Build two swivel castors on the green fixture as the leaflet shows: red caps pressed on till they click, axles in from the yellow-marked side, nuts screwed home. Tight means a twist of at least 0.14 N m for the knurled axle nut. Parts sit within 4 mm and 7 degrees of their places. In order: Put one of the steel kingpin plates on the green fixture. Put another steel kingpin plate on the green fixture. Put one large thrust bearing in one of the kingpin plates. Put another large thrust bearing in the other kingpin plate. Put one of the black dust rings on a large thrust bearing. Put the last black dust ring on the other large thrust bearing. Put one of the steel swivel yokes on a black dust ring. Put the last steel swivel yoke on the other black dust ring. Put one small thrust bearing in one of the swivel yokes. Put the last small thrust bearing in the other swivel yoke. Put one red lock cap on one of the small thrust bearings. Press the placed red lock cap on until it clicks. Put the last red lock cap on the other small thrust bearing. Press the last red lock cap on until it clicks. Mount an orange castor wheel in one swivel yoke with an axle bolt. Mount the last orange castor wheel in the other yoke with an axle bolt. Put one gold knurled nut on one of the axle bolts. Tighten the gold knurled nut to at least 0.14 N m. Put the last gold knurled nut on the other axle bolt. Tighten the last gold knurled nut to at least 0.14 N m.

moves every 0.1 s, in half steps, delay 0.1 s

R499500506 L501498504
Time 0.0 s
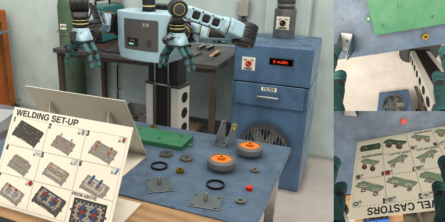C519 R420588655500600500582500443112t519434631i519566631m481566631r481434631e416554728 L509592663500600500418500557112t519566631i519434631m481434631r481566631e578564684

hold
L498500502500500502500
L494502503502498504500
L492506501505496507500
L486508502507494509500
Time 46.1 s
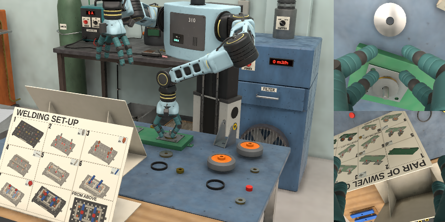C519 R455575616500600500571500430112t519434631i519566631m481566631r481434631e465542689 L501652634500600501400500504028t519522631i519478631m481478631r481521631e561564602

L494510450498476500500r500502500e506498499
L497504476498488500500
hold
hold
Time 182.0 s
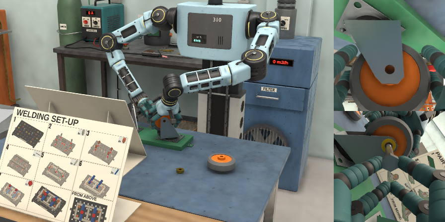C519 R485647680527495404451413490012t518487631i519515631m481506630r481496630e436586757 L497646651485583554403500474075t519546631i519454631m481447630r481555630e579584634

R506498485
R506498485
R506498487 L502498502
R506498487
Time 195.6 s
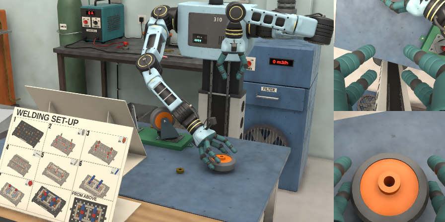C519 R550660599563557448436501423087t518449631i519552631m481556631r481444631e482600691 L558591628500600500401500513032t519524631i519476631m481476631r481524631e632552631

Rt500513501i500478501m500475502r500527502
Rt500521500i500464497m500458499r500544498
Rt500523498i500463494m500454496r500548496
Rt500514499i500477496m500458498r500544497
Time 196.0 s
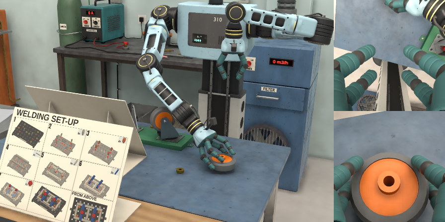C519 R550661599563558448436500423044t518466632i519527632m481554632r481445631e482600690 L558592628500600500401500513032t519524631i519476631m481476631r481524631e632552631

Rt500484499i500525500m500490499r500511499
Rt500480500m500488499r500513499
Rm500486499r500515499
Rm500484500r500517500
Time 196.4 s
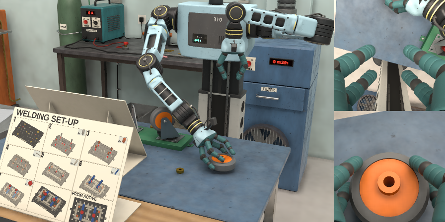C519 R550661599563558448436500423062t518458631i519536632m481555630r481444630e483600690 L558592628500600500401500513032t519524631i519476631m481476631r481524631e633552631

Rm500482500r500519500
Rm500480500r500521500
Rm500478500r500523500
Rm500476500r500525500
Rm500475500r500526500
R498492502m500473500r500528500
R499486504m500471500r500530500
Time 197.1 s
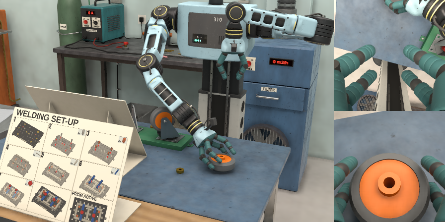C519 R550661599563558448436500423074t518455631i519545631m481555629r481445629e483600690 L558592628500600500401500513032t519524631i519476631m481476631r481524631e632552631

R495474505m500469500r500532500
R487464508504500501500m500468500r500533500
R464452515514502502500m500466500r500535499
R440444522524506501500m500464499r500537499
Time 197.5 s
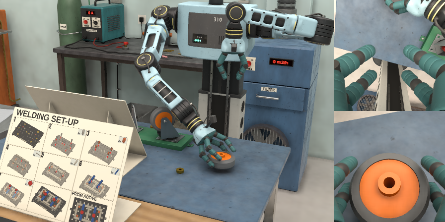C519 R549658599563558448436500423074t518455631i519545631m481555629r481445629e480598690 L558592628500600500401500513032t519524631i519476631m481476631r481524631e632552631

R410442534536510501500m500462499r500538498
R386444543545514502500m500461498r500540498
R369446551551518504500m500459498r500542497
R362446558555520505500m500457497r500543497
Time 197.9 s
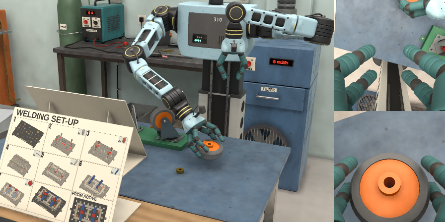C519 R537649603560567456432513428074t518455631i519545631m481555629r481446629e466590690 L558592628500600500401500513032t519524631i519476631m481476631r481524631e632552631

R361448564557524505500m500456497r500545496
R361450568557526507500m500454496r500546495
R362454572557530507500m500452495r500547495
R362456576557532507500m500450494r500548494
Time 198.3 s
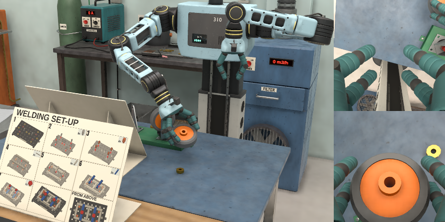C519 R516642611553579469424529442074t518455631i519545631m481555630r481446630e451581696 L558592628500600500401500513032t519524631i519476631m481476631r481524631e633552631

R363462580555536507500r500549493e447448541
R363466582555538507500m500449493r500550493
R365472584556542509500
R366476586556544509500
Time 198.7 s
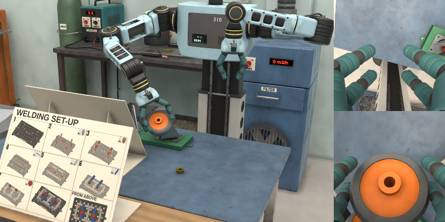C519 R491635625545589487413540472074t518455631i519545631m481555630r481446630e441572704 L558592628500600500401500513032t519524631i519476631m481476631r481524631e633552631

R368482591554546509500
R369488595554548509500
R371494599554548509500
R374498603552550510500
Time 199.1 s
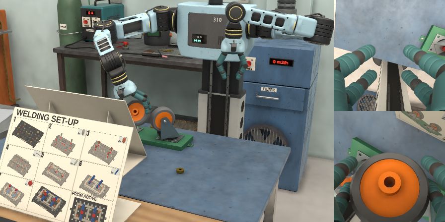C519 R468633640539592504408539508074t518455631i519545631m481555630r481446630e435567712 L558592628500600500401500513032t519524631i519476631m481476631r481524631e633552631

R381502608552548510500
R383508612551548508500
R388512615551548508500
R390514617549548508500e488494534
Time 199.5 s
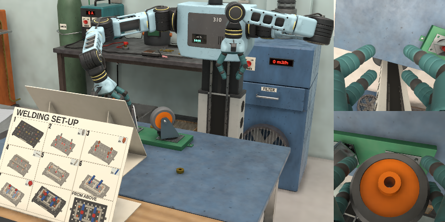C519 R448633657538591519414527543074t518455631i519545631m481555630r481446630e431566721 L558591628500600500401500513032t519524631i519476631m481476631r481524631e633552631

R399514612547544506500
R412512602541538505500
R432510581533530504500
R451508563525522503500
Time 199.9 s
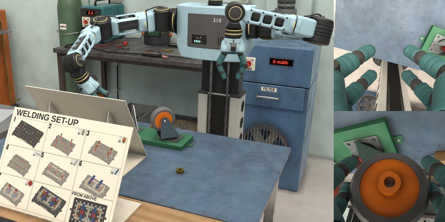C519 R430636675541585532428509569074t518455631i519545631m481555630r481446630e429565727 L557591628500600500401500513032t519524631i519476631m481476631r481524631e632553631

R473504538
hold
hold
R502496504502500500500
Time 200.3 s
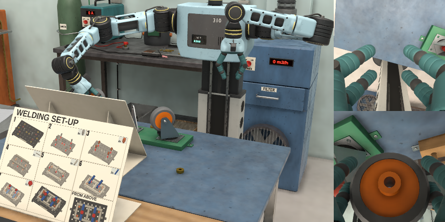C519 R424637683544582537435501576074t518455631i519545631m481555630r481446630e429566729 L557591628500600500401500513032t519524631i519476631m481476631r481524631e632553631

R502496502
hold
hold
hold
hold
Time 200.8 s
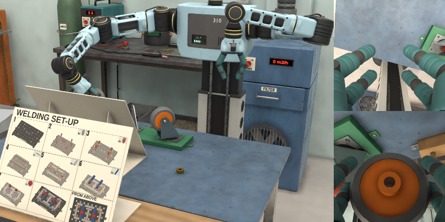C519 R424637683544582537435500576074t518455631i519545631m481555630r481446630e429566729 L557591628500600500401500513032t519524631i519476631m481476631r481524631e632553631

B500499499
B500498498
R502498502 B500497497
B500495496
B500494494
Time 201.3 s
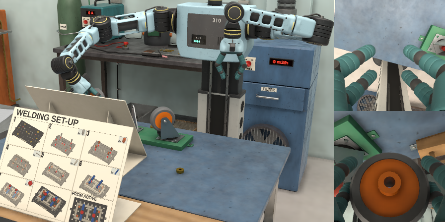C519 R423637684544582537436500576074t518455631i519545631m481555630r481446630e428566730 L556591628500600500401500513032t519524631i519476631m481476631r481524631e631553630

B500493493
B500493493
B501492492
B501491491
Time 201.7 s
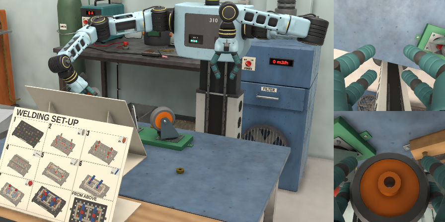C519 R419637688545582536437500578074t518455631i519545631m481555630r481446630e426566733 L552591629500600500401500515032t519524631i519476631m481476631r481524631e627553630

B500490491
B500490491
B500490490
B500490489
